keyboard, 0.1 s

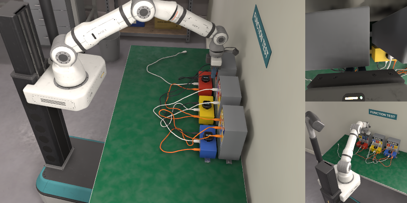R 299 966 1240, 1 100 0, -10 0 -100, 9. Base. Camera 1090, 0 68 73, 100 0 0

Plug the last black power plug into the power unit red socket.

> z16
